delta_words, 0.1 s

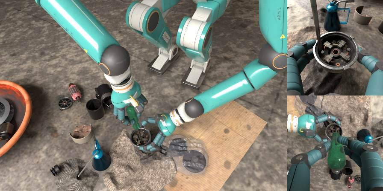R -53 576 382, 12 99 -1, -81 9 -58, 13, tips 0 -15 145, 12 12 145, -12 18 146. L -37 764 405, -83 51 -23, -26 2 97, 72, tips 0 46 145, 12 -43 146, -12 -43 146. Camera 846, -3 78 63, 100 4 0

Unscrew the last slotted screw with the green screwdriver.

R left 6 down 1 near 1 tipaway 3 cw 27 tipright 2 close 13t500527486i500480490m500472486 L left 1 ccw 3 close 15t500466492i500529495m500528495
